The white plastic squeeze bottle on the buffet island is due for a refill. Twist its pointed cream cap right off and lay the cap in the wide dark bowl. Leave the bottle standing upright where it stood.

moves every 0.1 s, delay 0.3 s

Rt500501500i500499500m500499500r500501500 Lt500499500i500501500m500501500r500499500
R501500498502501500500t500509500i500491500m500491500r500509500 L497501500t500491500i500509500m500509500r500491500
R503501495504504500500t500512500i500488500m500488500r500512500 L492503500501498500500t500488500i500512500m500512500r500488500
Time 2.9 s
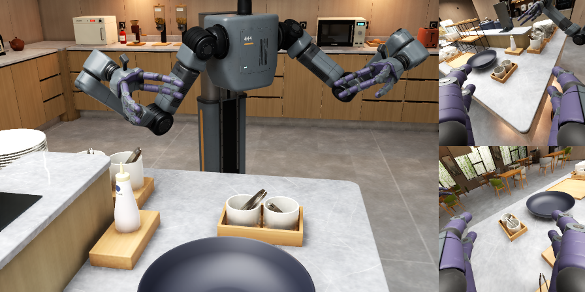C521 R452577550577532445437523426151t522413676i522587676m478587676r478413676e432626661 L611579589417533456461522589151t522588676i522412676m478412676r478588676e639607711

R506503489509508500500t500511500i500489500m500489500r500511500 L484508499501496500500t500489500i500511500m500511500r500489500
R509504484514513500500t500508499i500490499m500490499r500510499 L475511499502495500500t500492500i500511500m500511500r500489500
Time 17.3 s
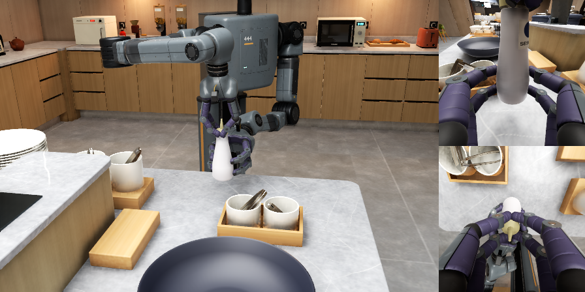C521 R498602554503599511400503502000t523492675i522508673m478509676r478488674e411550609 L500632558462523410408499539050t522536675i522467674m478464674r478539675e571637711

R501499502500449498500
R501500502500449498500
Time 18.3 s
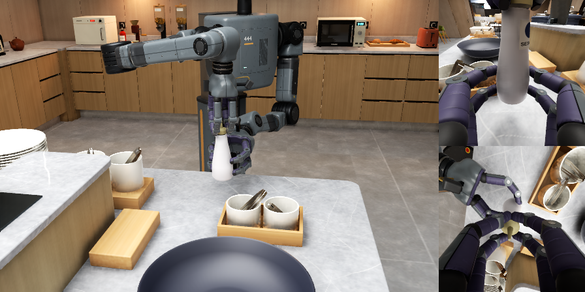C521 R499601555497600504529505404000t523492675i522508673m478509676r478488673e412554607 L500632558462522410408500539050t522536675i522467674m478463675r478539676e571637711

R500499501500495500500
hold
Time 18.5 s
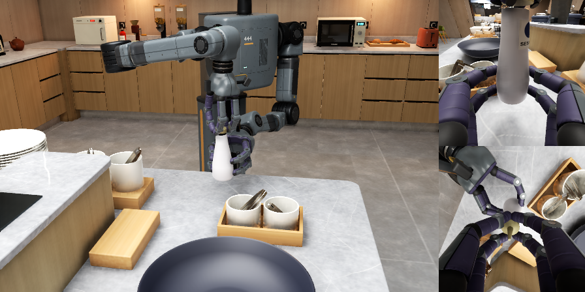C521 R499601555497600503549504413000t523492675i522508673m478509676r478488673e412553607 L500632558462523410408500539050t522536675i522467674m478463675r478539676e571637711

hold
R500498497499502500500 Li500534489r500457483
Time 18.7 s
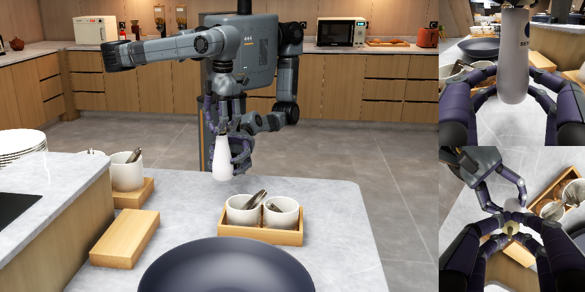C521 R499601555497600503556504417000t523492675i522508673m478509676r478488673e412553607 L500633558462523410408500539050t522536675i522467674m478463675r478539676e571637711

R500495491497505499500
R500494481493510498500
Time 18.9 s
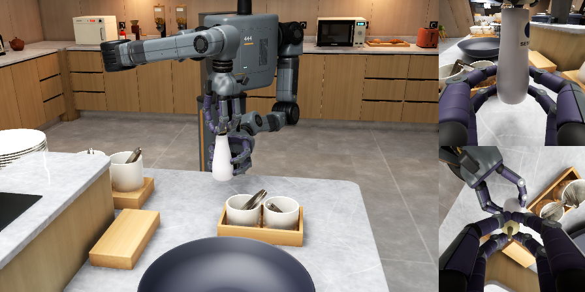C521 R498601555497600503556504417000t523492675i522508673m478509676r478488673e412552608 L500632558462523410408500539050t522536675i522467674m478463675r478539676e571637711

R500495471490516497500
R501498461486522495500
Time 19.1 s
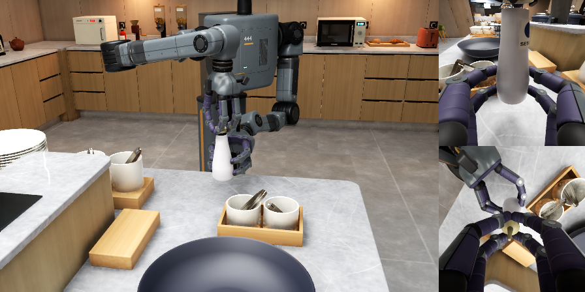C521 R498600554497600502554503416000t523492675i522508673m478509676r478488673e412553608 L500632558462523410408500539050t522536675i522467674m478463675r478539675e571637711

R501502452484527493500
R500507447483529491500
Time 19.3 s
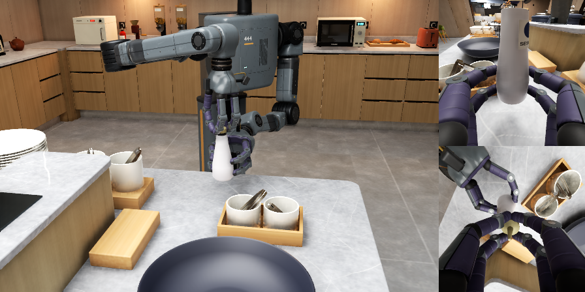C521 R498599548499600496546497411000t523492675i522508673m478509676r478488673e412552608 L500632558462523410408500539050t522536675i522467675m478463675r478538675e571637711

R501511446484530489500
R501515447485531487500
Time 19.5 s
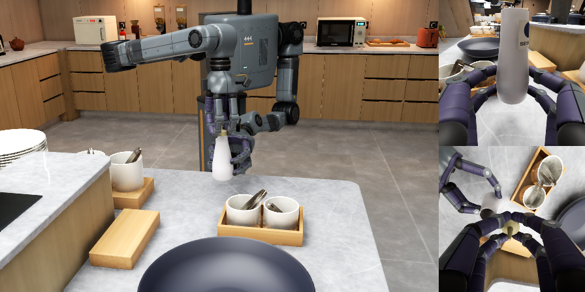C521 R499599542500599488534489407000t523492675i522508673m478509676r478488673e412553607 L500632558462523410408500539050t522536675i522467675m478463675r478538675e571637711

R501518447487531486500
R501521447489530485500
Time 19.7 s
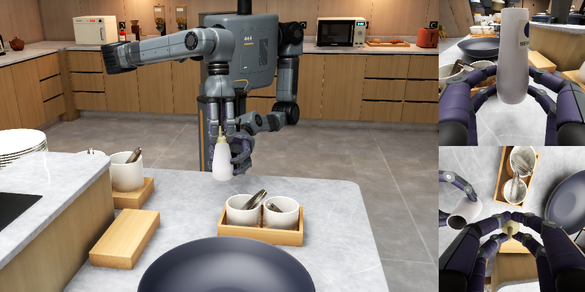C521 R498600530503597476512476404000t523492675i522508673m478509676r478488673e412554607 L500632558462523410408500539050t522536675i522467675m478463675r478538675e571637711

R502523447490530484500
R501524448490529484500
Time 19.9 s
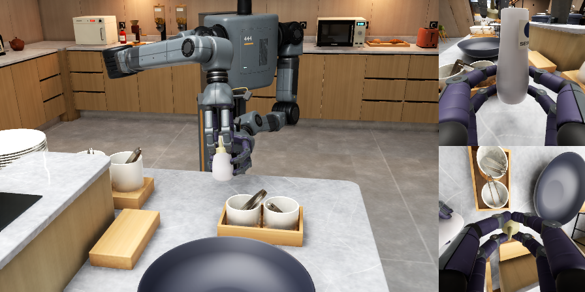C521 R498603518505594466487466407000t523492675i522508673m478509676r478488673e414557606 L500632558462523410408500539050t522536675i522467675m478463675r478538675e571637711

R501524449490529483500
R501524449490528481500
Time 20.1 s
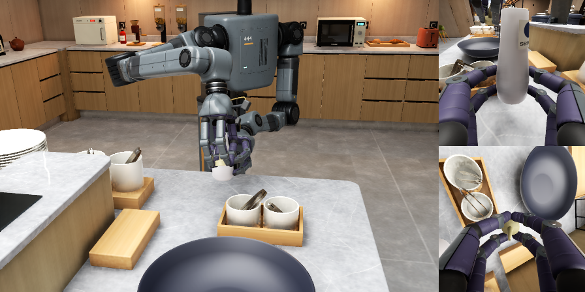C521 R498608503506589456457462418000t523492675i522508673m478509676r478488673e416563604 L500632558462523410408500539050t522536675i522467675m478463675r478538675e571637711

R502525449491527480500
R501526449493524482500
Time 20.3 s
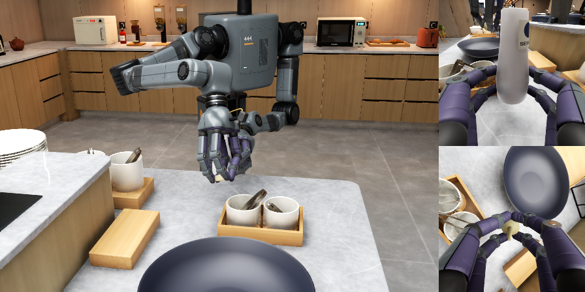C521 R498614491506586449436464432000t523492675i522508673m478509676r478488673e421570601 L500633557462523410408500539050t522536675i522467675m478463675r478538675e571637711

R501528450496521484500 L500500500
R501530454500517487500
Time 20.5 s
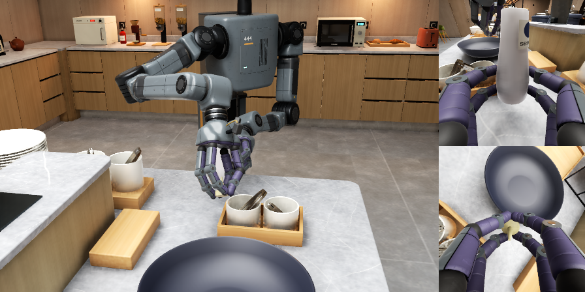C521 R499619480507581442418471450000t523492675i522508673m478509676r478488673e425576599 L500632558462523410408500539050t522536675i522467675m478463675r478538675e571637711

R501530459503514490500
R501527465504511493500
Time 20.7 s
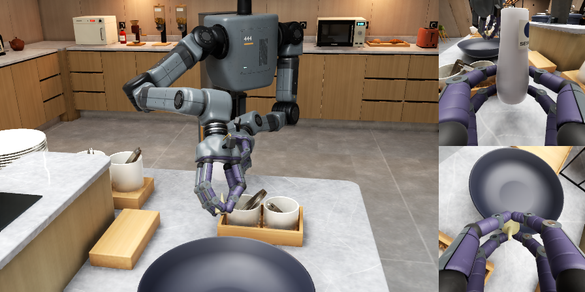C521 R499623471507579439410479462000t523492675i522508673m478509676r478488673e432581597 L500632558462523410408500539050t522536675i522467675m478463675r478538675e571637711

R502524471504508495500
R501520476503507497500
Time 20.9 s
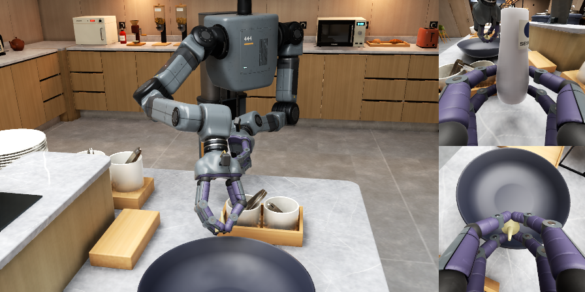C521 R498631458507579439403490477000t523492675i522508673m478509676r478488673e441586593 L500633558462523410408500539050t522536675i522467675m478463675r478538675e571637711

R501515482502505498500
R501510488502503498500
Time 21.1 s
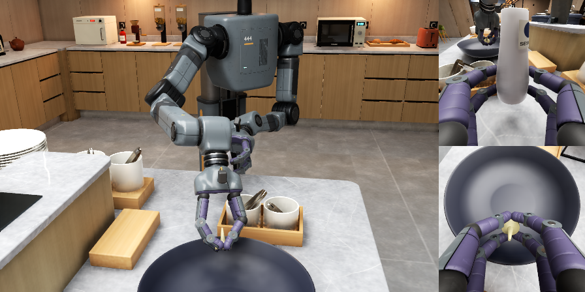C521 R499637451506581442401496484000t523492675i522508673m478509676r478488673e452586589 L500633557462523410408500539050t522536675i522467675m478463675r478538675e571637711

R501505494
hold
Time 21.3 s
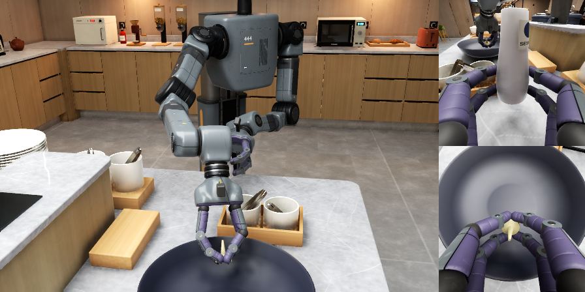C521 R499640447506582444401498488000t523492675i522508673m478509676r478488673e461583585 L500633557462523410408500539050t522536675i522467675m478463675r478538675e571637711

hold
hold
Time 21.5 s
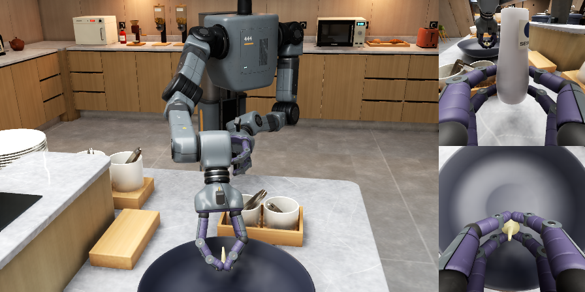C521 R499643444506584445400501490000t523492675i522508673m478509676r478488673e467580583 L500633557462523410408500539050t522536675i522467675m478463675r478538675e571637711

R500502500
R500506500
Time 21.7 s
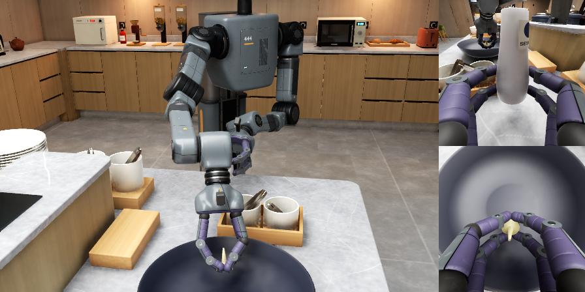C521 R499643444506583445400501490000t523492675i522508673m478509676r478488673e468580583 L500633558462523410408500539050t522536675i522467675m478463675r478538675e571637711

R501511499499501500500
R501515499
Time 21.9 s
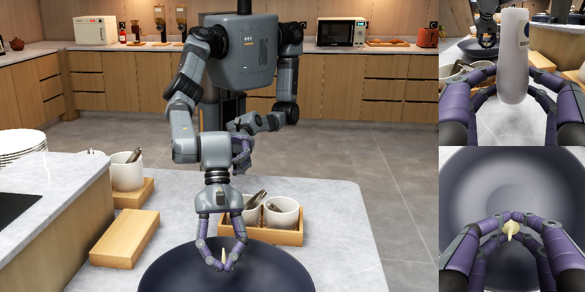C521 R499643444506583445400500490000t523492675i522508673m478509676r478488673e468580583 L500632558462523410408500539050t522536675i522467675m478463675r478538675e571637711

R500517499
R500516498
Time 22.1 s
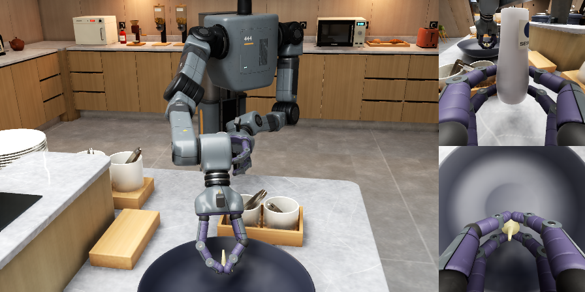C521 R499645444506583445400500490000t523492675i522508673m478509676r478488673e468580583 L500632558462523410408500539050t522536675i522467675m478463675r478538675e571637711

R501512499
R500508500
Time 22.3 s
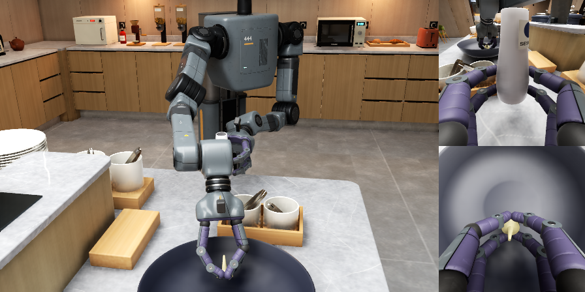C521 R499649443505583444400500491000t523492675i522508673m478509676r478488673e470580583 L500633558462523410408500539050t522536675i522467675m478463675r478538675e571637711

R500503500499500501500
hold
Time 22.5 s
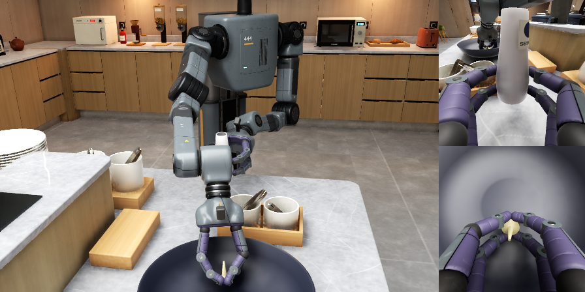C521 R499652443505583444400500491000t523492675i522508673m478509676r478488673e472579582 L500633558462523410408500539050t522536675i522467675m478463675r478538675e571637711

R500500500
hold
